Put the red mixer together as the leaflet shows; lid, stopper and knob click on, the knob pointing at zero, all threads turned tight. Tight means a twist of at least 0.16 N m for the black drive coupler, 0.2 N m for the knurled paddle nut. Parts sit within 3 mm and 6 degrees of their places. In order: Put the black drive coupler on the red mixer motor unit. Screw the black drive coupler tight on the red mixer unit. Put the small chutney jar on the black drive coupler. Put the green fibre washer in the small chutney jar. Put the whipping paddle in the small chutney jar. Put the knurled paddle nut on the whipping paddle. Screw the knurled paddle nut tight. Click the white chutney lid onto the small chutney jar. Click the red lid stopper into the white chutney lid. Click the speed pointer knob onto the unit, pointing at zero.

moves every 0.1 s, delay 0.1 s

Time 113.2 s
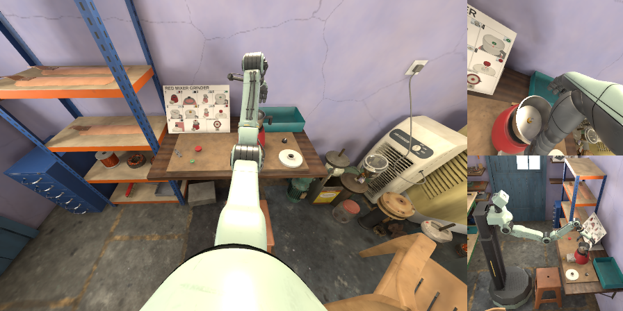C546 R523600433502600498538501593115t520479643i527634644m505634645r484635641e507596337 E500546

hold
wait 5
Rt499501501i499498501m500492501r500498500
Rt500503502i497496502m500461497r500473503
Rt500507504i494493503m501433476r500436489
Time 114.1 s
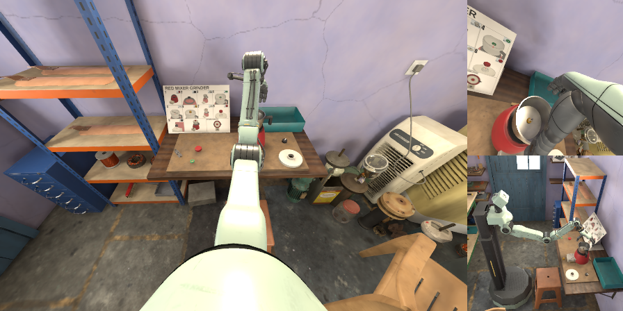C546 R523600433502600498538501593115t520479643i527633645m505632645r484634641e507595337 E500546

Rt500509504i494493503m503433452r502421453
Rt500506502m503461455r503447442
Rt500503501r503479458
Rm500497492r501497485
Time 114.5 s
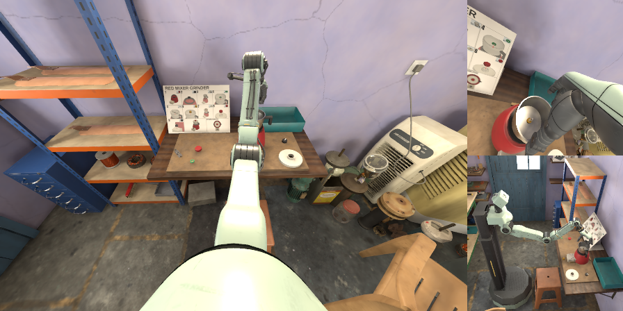C546 R523600433502600498538501593085t520487647i520626648m507556603r485551600e507595337 E500546

Rm500498493r500499492
Rm500499494
R498501499t500507502i500492502
R489504495500499500500t500510502i500489502
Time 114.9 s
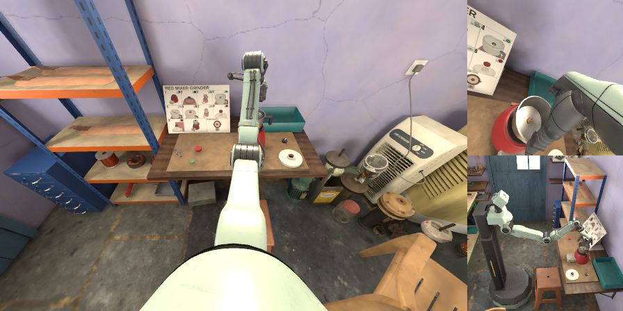C546 R523600433502600498538501593083t520487647i520625648m508552591r486548581e507595337 E500546

R478508489500497500500t500513501i500487501
R465514482501496500500t500511500i500489500
R455519477501495500500t500509499i500490500
R450523475500494500500t500508499i500490497
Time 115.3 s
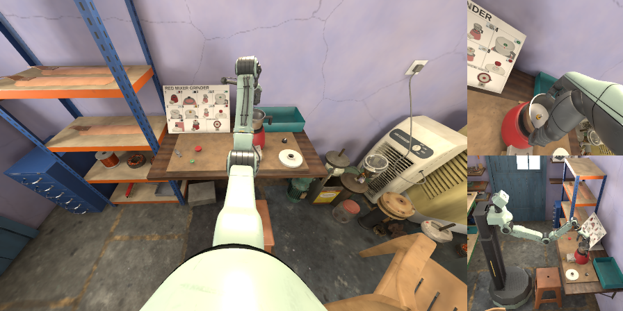C546 R514603428502600499534500594061t520501649i520610650m508552589r486548580e502603335 E500546

R449525474500493500500t500508499i500489492
R450533474499493501500t500509493i501486487
R451534476499494501500t501511485i502490484
R450531475499494501500t501510483i502491489
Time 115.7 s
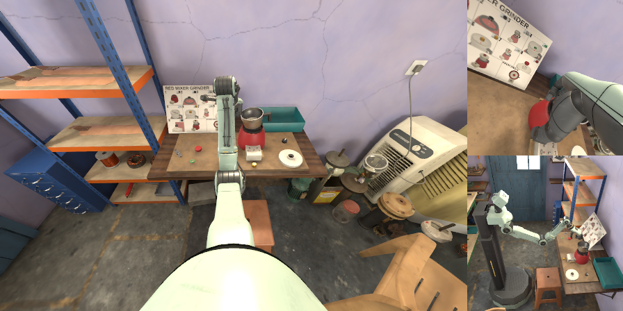C546 R492614417502600502525498597043t520512647i520595642m508552589r486548580e491620327 E500546

R450530474499494501500i502491494
R450531474499494501500t501505494i501496499
R451531475500494501500t501505497i500497499
R452530475500494500500t501503499i500498500
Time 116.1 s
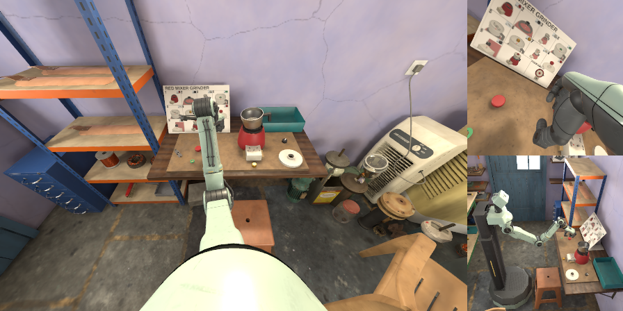C546 R469628406501600502516498599027t521523630i522585630m508552589r486548580e481633316 E500546

R453530475500494500500t500502499
R458529479500495501500t500502500
R467527483500496501500t500501500
R479523489500497501500t501504499i501496499m500500499r500501498
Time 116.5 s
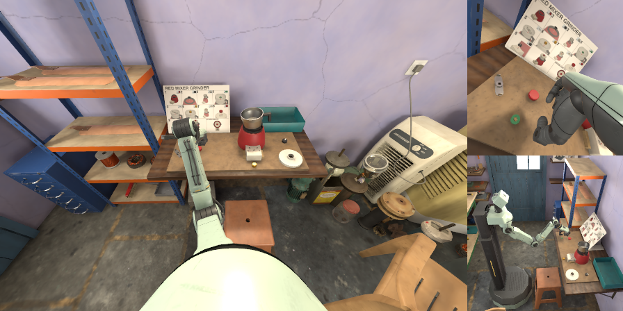C546 R449641395501600503507497600022t522527629i523583630m508552589r486548580e473642303 E500546

R489521494t500501500i500499500m500500501r500501500
R495522497500499501500t500502500i500498500m500500501
R497521499i500502500r500500501
R499517499
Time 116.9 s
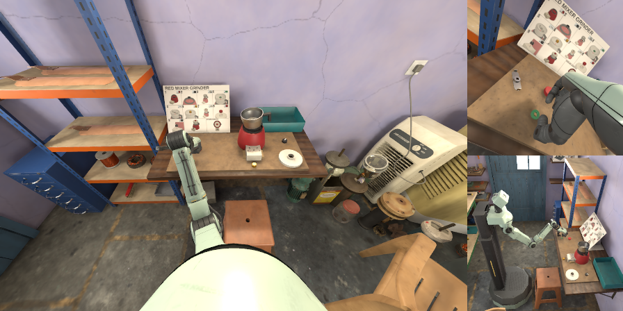C546 R442652392500600503504497600019t522529629i523581630m508552590r486549580e472647297 E500546

R500512499
R500507500
hold
R500501500
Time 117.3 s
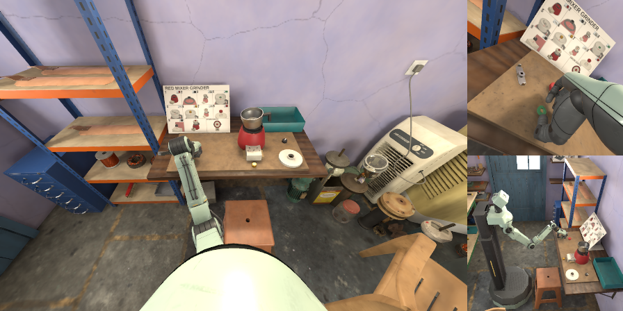C546 R442657392500600503504497600019t522530629i523583630m508552590r486549580e473649294 E500546

hold
hold
hold
R500504500
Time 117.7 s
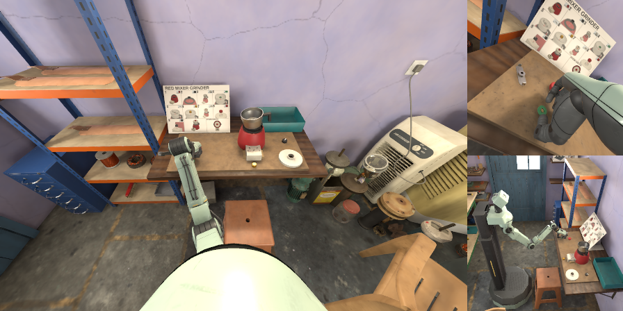C546 R442658392500600503504497600019t522530629i523583630m508552590r486549580e473649294 E500546

R499507500t500502500i500499500
R499506500t500505500i500496500
hold
Ri500496500
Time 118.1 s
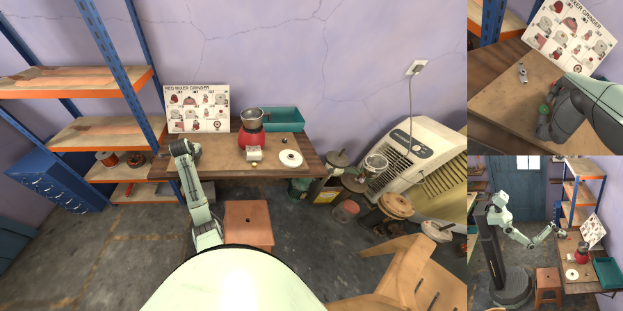C546 R441660392500600503504497600015t522533629i523580630m508552590r486549580e473650293 E500546

Rt500502500i501496500
Ri501496500
Rt500502500i501496500
Rt500503500i500496501
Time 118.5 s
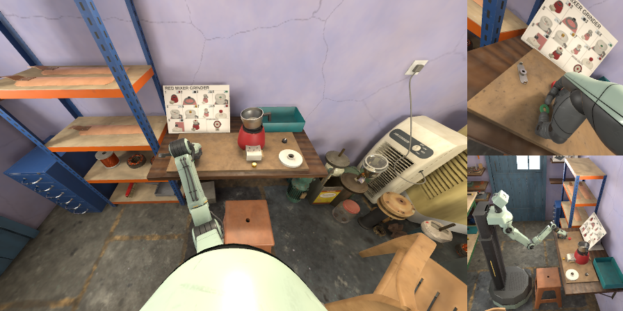C546 R441660392500600503504497600009t522536629i524576630m508552590r486549580e473650293 E500546

Rt500503500i500496501
Rt500499500i500499500m500500499
Rt500501499i500498498m500500497r500500498
Rt500502498i500497497m500499496r500500496
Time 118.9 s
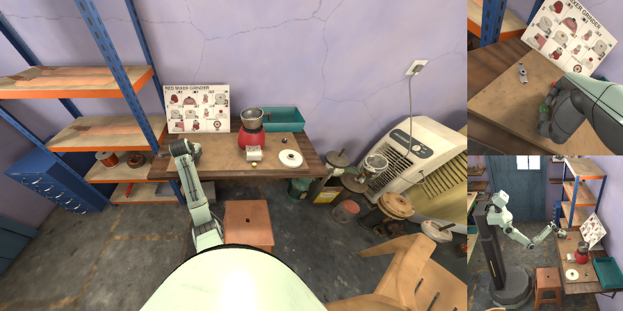C546 R441660392500600503504497600008t522536629i524574631m508552589r486549580e473650293 E500546

R500499500t500504498i500496498m500500496
R499490501m500500496r500500496
R495483503500502500500m500500496r500500497
R485483510500508500500m500500496r500500497
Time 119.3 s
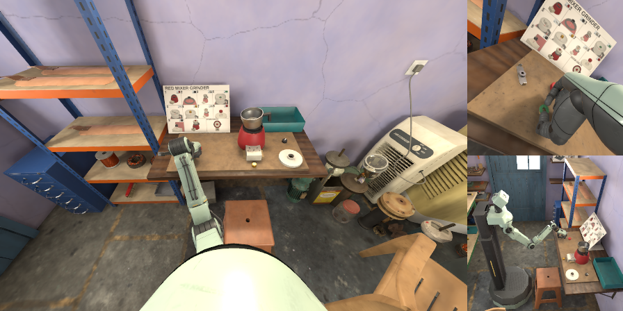C546 R441657392500600503505497600007t522537628i524573630m508552584r486549575e473649294 E500546

R474488518500514500500m500500496r500501497
R468492522500517499500
R468495523500517499500m500501497r500501497
R469495522501516500500
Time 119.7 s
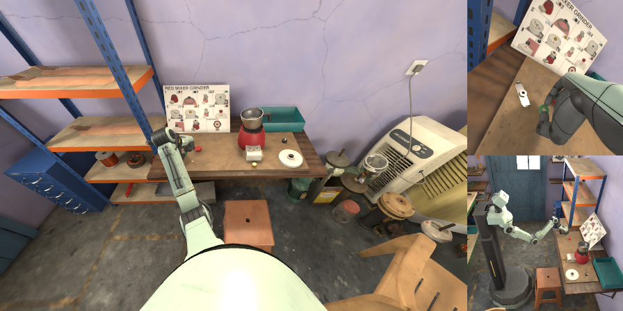C546 R430652400501600502526497597007t522537628i524573630m508552580r486550572e463640302 E500546

R472497519501515500500
R477499516501512500500
R487503509501507500500
R495505503
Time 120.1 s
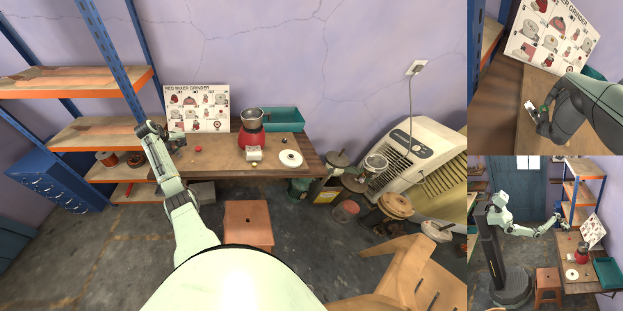C546 R419652408502600502545497589007t522537628i524573630m508553578r486550570e452626309 E500546

R500504501
R501502500
R500502500
R500501500
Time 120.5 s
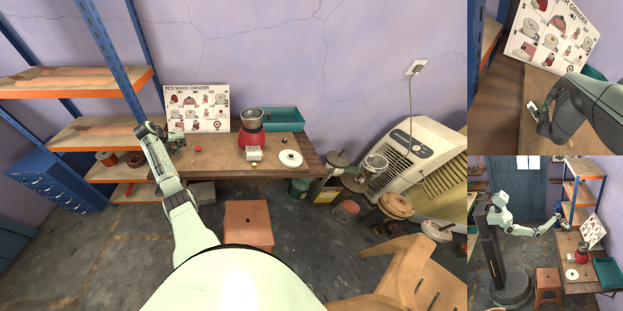C546 R418653408502600503546497589007t522537628i524573630m508553578r486550570e451626310 E500546

hold
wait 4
R500500501
hold
R500500500
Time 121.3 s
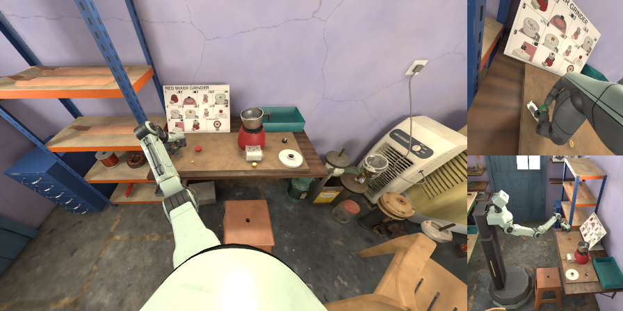C546 R418653409502600503546496589007t522537628i524573630m508553578r486550570e451626310 E500546

hold
hold
R500504500
R499511499
R499513499
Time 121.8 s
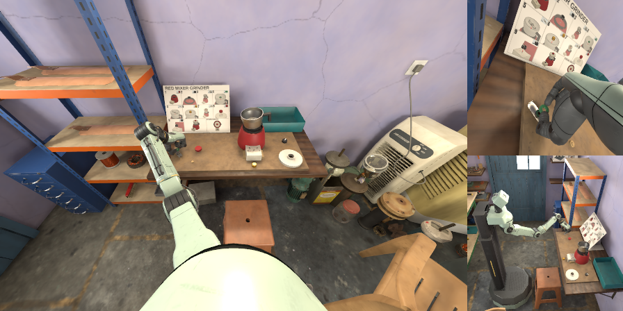C546 R418655409502600503546496589007t522537628i524573630m508553578r486550570e451626310 E500546

R499511500
R500506500
R500503500
R500501500
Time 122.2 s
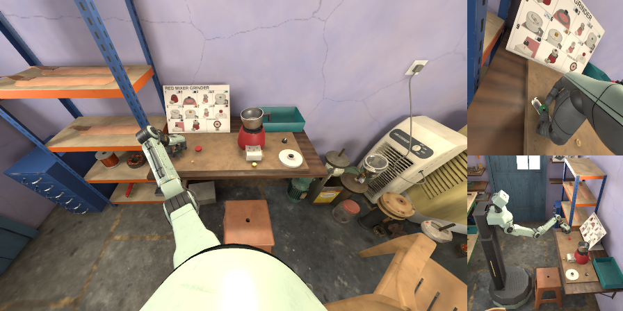C546 R418659408502600503546496589007t522537628i524573630m508553578r486550570e452627309 E500546

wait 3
Rt501502500i501497499
Rt500501500i500499500
Rt500499500i500501500
hold
Rt500498500i500502500
Rt500498500
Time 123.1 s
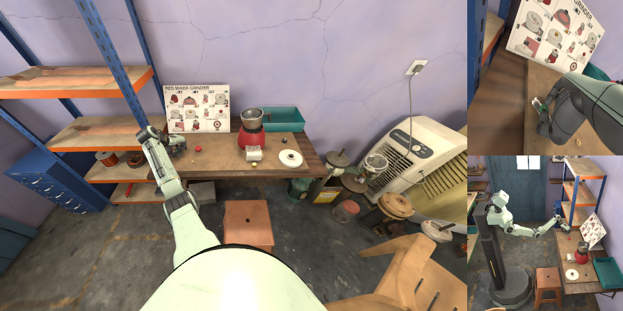C546 R418659408502600503546497589008t522536628i524574630m508553578r486550570e452627309 E500546

Rt500496500i499504500
Rt500494501i499507500m500499505r500499504
Rt500496501m500500507r500499506
Rm500499508r500499507
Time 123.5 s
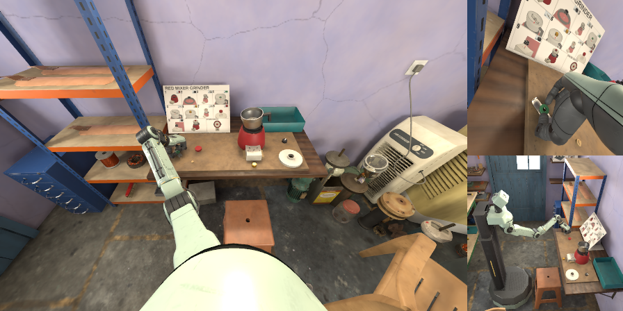C546 R418659408502600503546497589015t522532628i523578630m508553579r486550571e452627309 E500546

R500497500i500502500m500500506r500499506
R500489500i500501500m500500504
R500481500
R500478500m500500501
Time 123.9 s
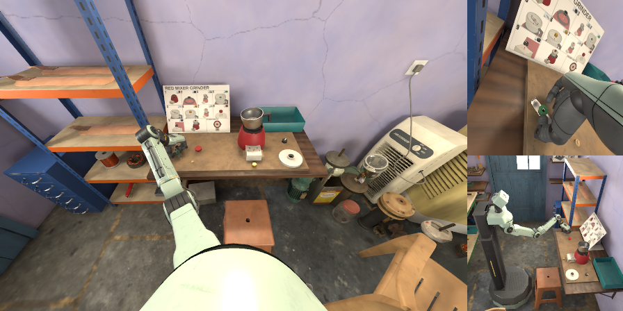C546 R418657408502600503546497589019t522530629i523583630m508552588r486548579e452627309 E500546

R500480500m500500501
R500487500
R500492500
R500496500r500500501
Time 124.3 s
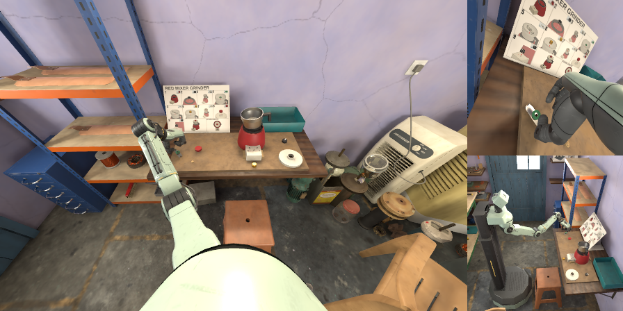C546 R418649408502600503546496589019t522530629i523583630m508552589r486548579e450624310 E500546

R500498500
R500499500
hold
hold
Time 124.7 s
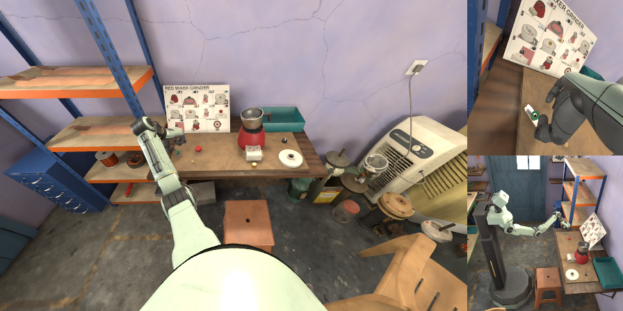C546 R418648408502600503546496589019t522530629i523583630m508552589r486548580e450624311 E500546

hold
Rt500499501i499502503
Rt501492511i498511513
Rt502478519i497527519
Rt500466517i498535513
Rt498467507i500528503
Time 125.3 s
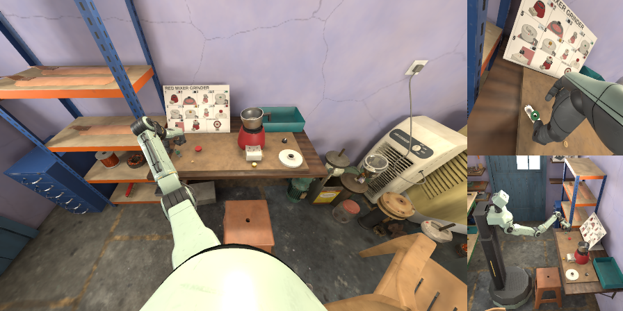C546 R418648408502600503546496589044t523515645i520604648m508552589r486548580e450624311 E500546

Rt496479500i500514499
Ri500505499
hold
hold
Rt500504501i500495501
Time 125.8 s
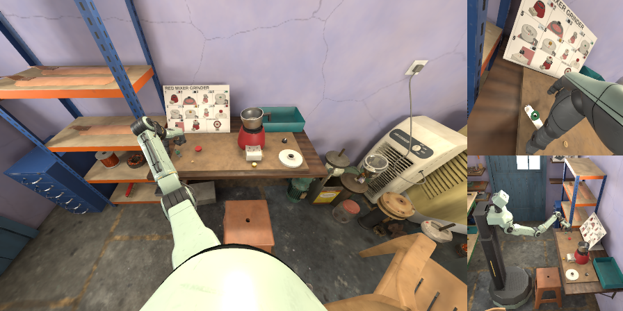C546 R418648408502600503546496589082t519488648i520625648m508552589r486548580e450624311 E500546

R500501500t500508501i500490502
Rt500510501i500488501
R500502500t500511500i500489500
Rt500510500i500490500
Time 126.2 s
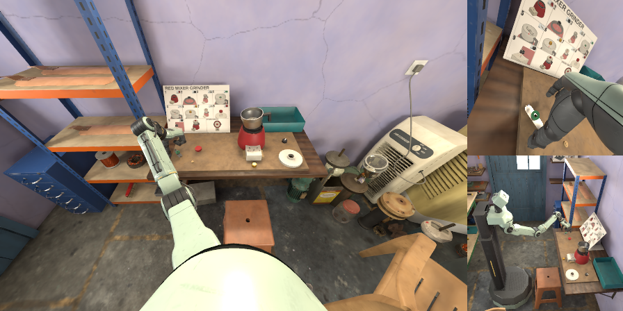C546 R417648408502600503546496589067t520497649i520613650m508552589r486548580e450624311 E500546

R500501500t500511500i500490500
R499501500t500511500i500489500
Rt500511500i500489500
R500501500t500510500i500489500
